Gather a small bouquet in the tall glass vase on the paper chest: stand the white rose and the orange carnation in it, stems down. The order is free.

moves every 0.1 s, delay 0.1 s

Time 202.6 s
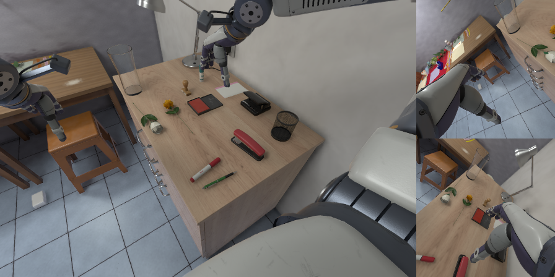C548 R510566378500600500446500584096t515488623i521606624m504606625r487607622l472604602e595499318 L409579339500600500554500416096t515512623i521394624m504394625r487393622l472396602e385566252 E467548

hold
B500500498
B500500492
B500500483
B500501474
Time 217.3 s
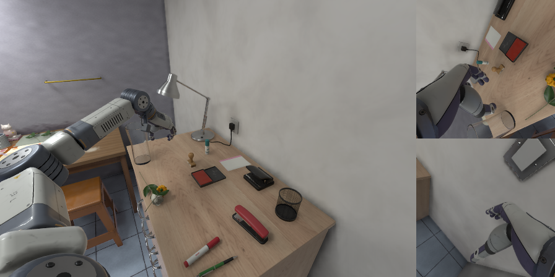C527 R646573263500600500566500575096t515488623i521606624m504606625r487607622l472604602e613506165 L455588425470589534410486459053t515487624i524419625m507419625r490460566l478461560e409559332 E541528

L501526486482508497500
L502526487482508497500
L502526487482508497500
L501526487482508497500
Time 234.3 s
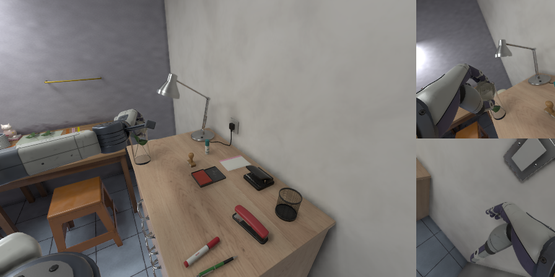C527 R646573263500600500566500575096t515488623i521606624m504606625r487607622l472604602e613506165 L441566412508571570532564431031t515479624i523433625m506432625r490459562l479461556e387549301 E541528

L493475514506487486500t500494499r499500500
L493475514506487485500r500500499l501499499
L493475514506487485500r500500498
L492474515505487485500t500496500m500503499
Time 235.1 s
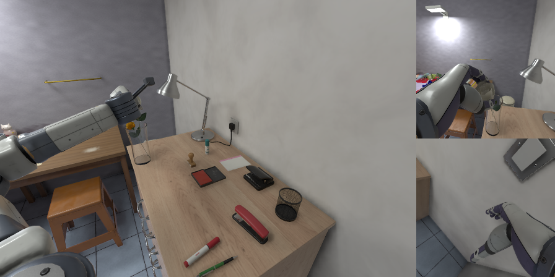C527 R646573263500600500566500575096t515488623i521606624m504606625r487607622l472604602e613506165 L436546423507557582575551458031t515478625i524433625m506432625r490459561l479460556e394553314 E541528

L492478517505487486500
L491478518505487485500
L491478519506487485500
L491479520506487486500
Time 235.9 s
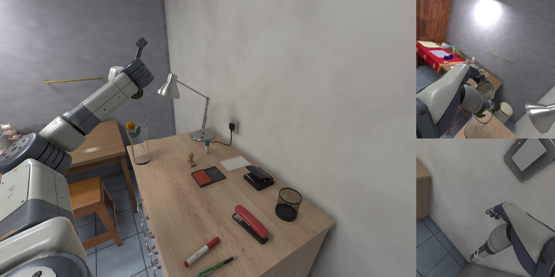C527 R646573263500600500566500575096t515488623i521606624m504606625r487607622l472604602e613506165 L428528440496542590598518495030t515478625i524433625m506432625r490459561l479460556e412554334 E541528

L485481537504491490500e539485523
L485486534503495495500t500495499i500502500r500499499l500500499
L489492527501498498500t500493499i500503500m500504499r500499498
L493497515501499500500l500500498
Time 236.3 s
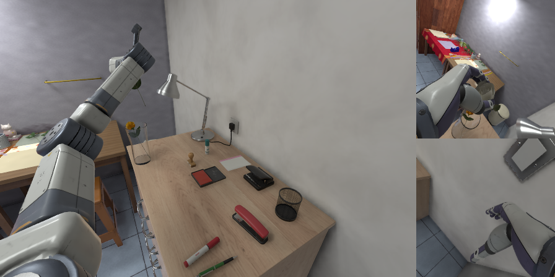C527 R646573263500600500566500575096t515488623i521606624m504606625r487607622l472604602e613506165 L422522453492540591600506506030t515478624i524433625m506432625r490459561l479460555e426549343 E541528

L497499506t500494499
Lt500496499i499502500
Lm500503499
Lt500497499r500500501l500500501
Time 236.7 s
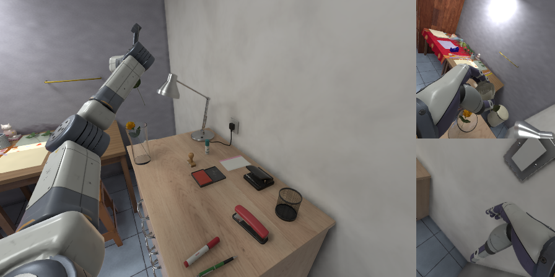C527 R646573263500600500566500575096t515488623i521606624m504606625r487607622l472604602e613506165 L421521456492539592600506507030t515478624i523434626m506432625r490458559l479460554e431547345 E541528

L500500497498500501500i500501500r500501502l500500502
L501500492496501502500
L501500486493501503500t500495499i500501499
L501500484490502505500
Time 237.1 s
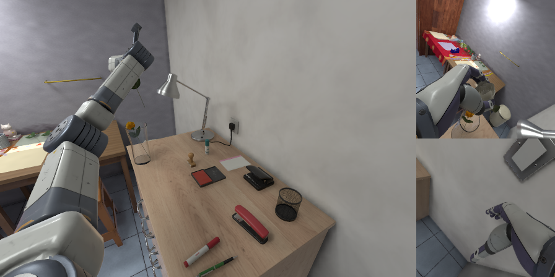C527 R646573263500600500566500575096t515488623i521606624m504606625r487607622l472604602e613506165 L421521454491542590600508506030t515478624i523434626m506432625r490459561l478460555e429547345 E541528

L502500483488502505500r500500499
L502500484487502506500
L502500484488502506500
L502500485488502505500
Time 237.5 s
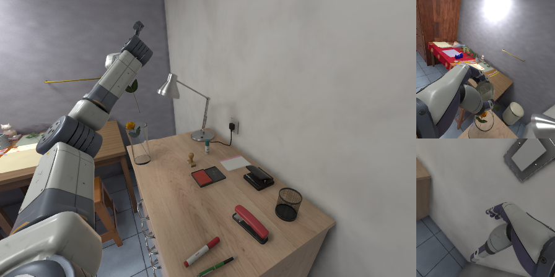C527 R646573263500600500566500575096t515488623i521606624m504606625r487607622l472604602e613506165 L421522446489557581598518500030t515478624i523434625m506432625r490459561l478460555e426547343 E541528

L502500485490501504500
L502500487492501504500
L501501490495501503500
hold
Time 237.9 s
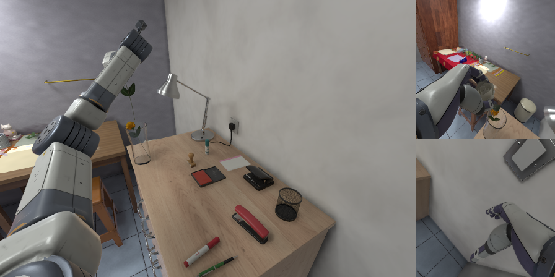C527 R646573263500600500566500575096t515488623i521606624m504606625r487607622l472604602e613506165 L422522441488565575597522497030t515478624i523434625m506432625r490459561l478460555e426547343 E541528

L500501499499500500500
L500500500
hold
L500501501
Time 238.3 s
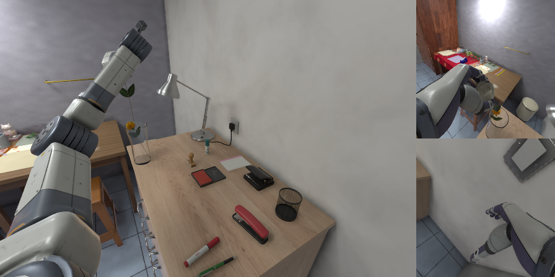C527 R646573263500600500566500575096t515488623i521606624m504606625r487607622l472604602e613506165 L422522440488566574597523496030t515478624i523434625m506432625r490459561l478460555e425547342 E541528

L499511505499500500500
L498523510498500500500
L497532515496499500500
L497534518495499500500
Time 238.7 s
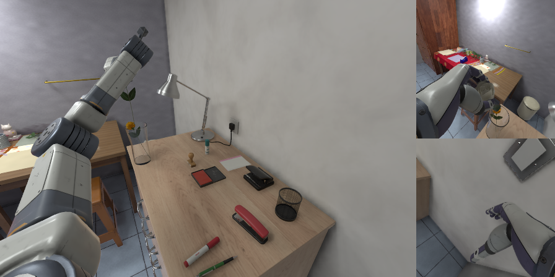C527 R646573263500600500566500575096t515488623i521606624m504606625r487607622l472604602e613506166 L421528443487568573597523496030t515478624i523434625m506432625r490459561l478460555e425548343 E541528

L498535519495500500500e506504503
L498534519496500501500e507503504
L498534519496500501500e511503507
L498535519495499500500e515503507
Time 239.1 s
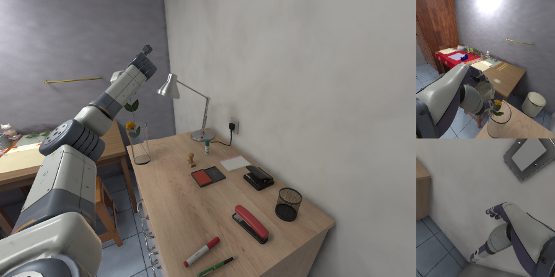C527 R646573263500600500566500575096t515488623i521606624m504606625r487607622l472604602e613506165 L420543450486572568597523495030t515478624i523434625m506432625r490459561l478460555e427550344 E541528

L498536517496499500500
L499537515497500500500
L498538512
L497537511498500500500
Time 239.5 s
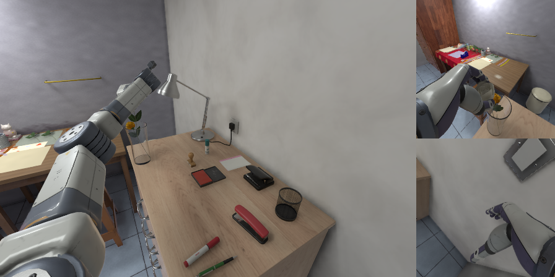C527 R646573263500600500566500575096t515488623i521606624m504606625r487607622l472604602e613506165 L420557457486575564597523494030t515478624i523434625m506432625r490459561l478460555e432552346 E541528

L497538511
L498537510498500500500
L498532508
L497526506
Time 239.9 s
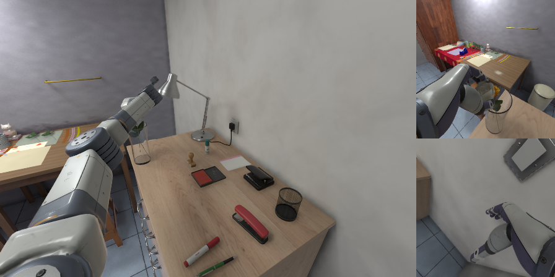C527 R646573263500600500566500575096t515488623i521606624m504606625r487607622l472604602e613506165 L419574461486577562597523494030t515478624i523434625m506432625r490459561l478460555e437557348 E541528

L497519504
L498514502
L499507501
hold
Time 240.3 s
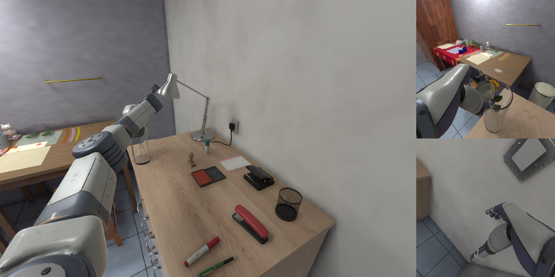C527 R646573263500600500566500575096t515488623i521606624m504606625r487607622l472604602e613506165 L418580462486577562597523494030t515478624i523434625m506432625r490459561l478460555e438559349 E541528

L500500500
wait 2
Lt500498500i500501500m500502500
Lt499500500i500501500m500501500
Lt500502500i500498500m500498500
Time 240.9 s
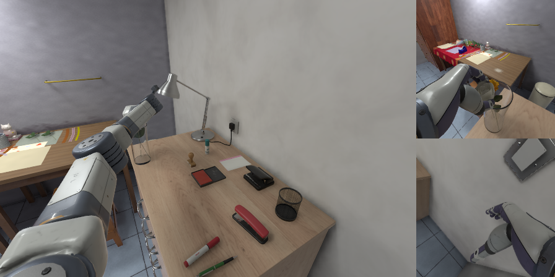C527 R646573263500600500566500575096t515488623i521606624m504606625r487607622l472604602e613506165 L418580462486577562597523494031t515478624i523434625m506432625r490459561l478460555e438559349 E541528

Lt500504500i500495500m500495500
Lt500510500i500487500m500487500r500500501l500500501
Lt501521500i500477500m500478500r500500502l500501502
Li500478500m500479500l501501503
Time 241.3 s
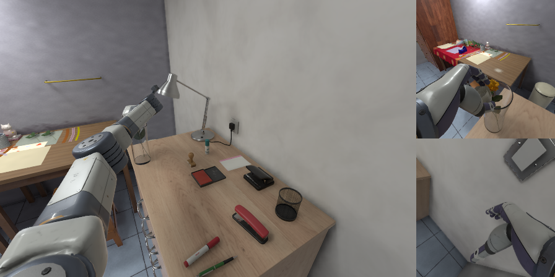C527 R646573263500600500566500575096t515488623i521606624m504606625r487607622l472604602e613506165 L418580462486577562597523494056t515490624i524419626m507418626r490459562l478460556e438559349 E541528

Lr500500502
Lt500504500r500500502
Li500498500r500500502l500500501
Lr500500502l500500501
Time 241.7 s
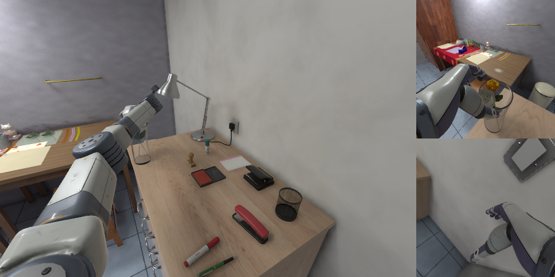C527 R646573263500600500566500575096t515488623i521606624m504606625r487607622l472604602e613506165 L418580462486577562597523494082t515502624i524405625m507405626r490459564l479461559e438559349 E541528

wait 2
L500499500
L500498500
L500497500
L500492500
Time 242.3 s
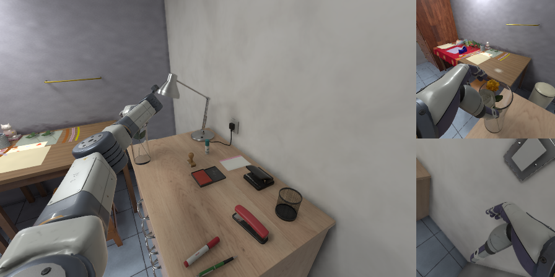C527 R646573263500600500566500575096t515488623i521606624m504606625r487607622l472604602e613506165 L418580462486577562597523494082t515502624i524405625m507405626r490459565l479461559e438559349 E541528

L500482499
L499470494
L497461487
L492460478e472489489
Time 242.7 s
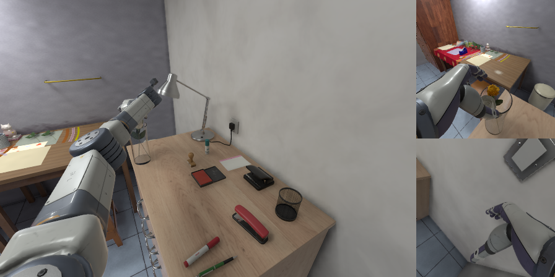C527 R646573263500600500566500575096t515488623i521606624m504606625r487607622l472604602e613506165 L417569460486577562597523494082t515502624i524405625m507405626r490459565l479461559e436556348 E541528

L487464470e462492483
L482472463e456496478
L480479459
L478483458
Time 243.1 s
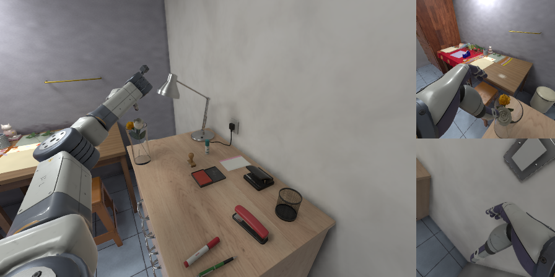C527 R646574263500600500566500575096t515488623i521606624m504606625r487607622l472604602e613506165 L412558448486577562597523494082t515502624i524405625m507405626r490459565l479461559e424554342 E541528

L478486460
L481491466
L485494474
L490497485
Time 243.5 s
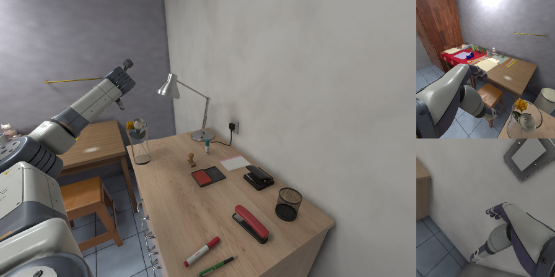C527 R646573263500600500566500575096t515488623i521606624m504606625r487607622l472604602e613506165 L404552433486577562597523494082t515502624i524405625m507405626r490459565l479461559e408554331 E541528

L496499494
hold
hold
hold
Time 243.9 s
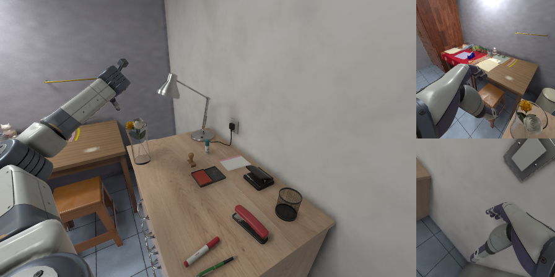C527 R646573263500600500566500575096t515488623i521606624m504606625r487607622l472604602e613506165 L402552430486577562597523494082t515502624i524405625m507405626r490459565l479461559e405554328 E541528

hold
hold
hold
hold
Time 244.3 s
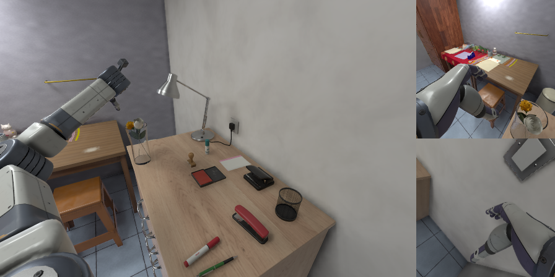C527 R646573263500600500566500575096t515488623i521606624m504606625r487607622l472604602e613506165 L402552431486577562597523494082t515502624i524405625m507405626r490459565l479461559e405554328 E541528

hold
hold
hold
hold
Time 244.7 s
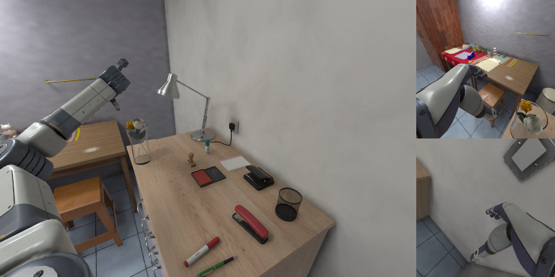C527 R646573263500600500566500575096t515488623i521606624m504606625r487607622l472604602e613506165 L402552431486577562597523494082t515502624i524405625m507405626r490459565l479461559e405554328 E541528

done
